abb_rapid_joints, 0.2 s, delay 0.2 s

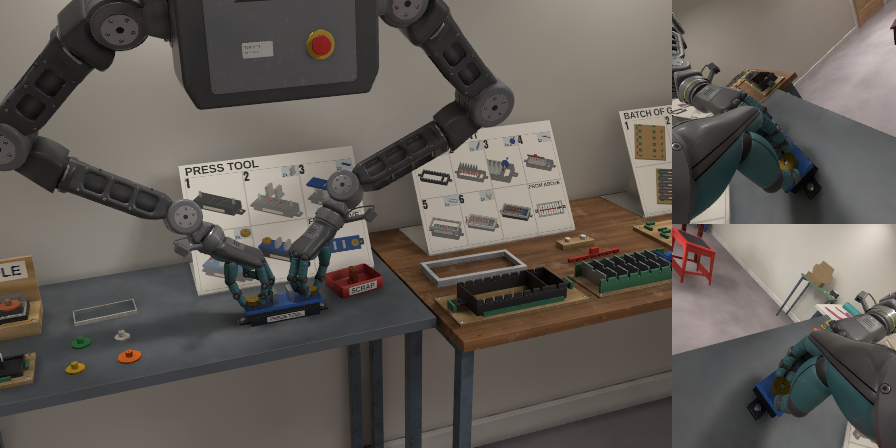R joints 16 49 -91 112 59 -34 -62, 85 -66 53, -5 9 -99, -43 90 11, 22, tips 11 29 124, 24 65 125, 6 66 125, -10 43 56. L joints 29 48 -109 113 38 -19 -28, 85 59 53, -2 -12 -99, 26 96 -12, 21, tips 20 -27 124, 24 -64 126, 6 -62 125, -10 -42 56. Torso joints 568. Base. Camera -1248 274 737, 89 -27 -37, -30 -95 -4
T_ROB_R: MoveAbsJ [16.3,48.9,-90.9,112.3,59.5,-33.6,-62.2], vmax, fine, tool0;
T_ROB_R: g_MoveTo 21.7;
T_ROB_R: Set_thumb [11.1,28.5,123.7];
T_ROB_R: Set_index [24.2,64.6,124.8];
T_ROB_R: Set_middle [6.5,65.8,125.2];
T_ROB_R: Set_ring [-10.0,43.1,55.8];
T_ROB_L: MoveAbsJ [29.3,48.2,-109.1,113.4,37.9,-19.2,-28.2], vmax, fine, tool0;
T_ROB_L: g_MoveTo 21.2;
T_ROB_L: Set_thumb [19.5,-26.8,124.2];
T_ROB_L: Set_index [23.6,-63.8,125.6];
T_ROB_L: Set_middle [5.6,-62.3,124.6];
T_ROB_L: Set_ring [-10.0,-42.5,56.2];
Set_torso [568.1];
Set_base [0.0,0.0,0.0];

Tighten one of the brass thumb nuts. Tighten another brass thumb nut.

T_ROB_R: MoveAbsJ [-6.1,51.6,-74.3,115.3,27.4,-22.4,-27.3], vmax, fine, tool0;
T_ROB_R: g_MoveTo 7.0;
T_ROB_R: Set_thumb [21.1,44.5,118.7];
T_ROB_R: Set_index [22.6,58.4,123.0];
T_ROB_R: Set_middle [6.0,58.0,121.8];
T_ROB_R: Set_ring [-10.0,43.4,55.9];
T_ROB_L: MoveAbsJ [52.3,29.3,-127.1,108.6,74.7,-34.5,-68.8], vmax, fine, tool0;
T_ROB_L: g_MoveTo 6.6;
T_ROB_L: Set_thumb [11.6,-43.9,119.2];
T_ROB_L: Set_index [22.8,-54.6,122.5];
T_ROB_L: Set_middle [6.4,-58.1,122.6];
T_ROB_L: Set_ring [-10.0,-43.2,55.4];
Set_torso [566.6];
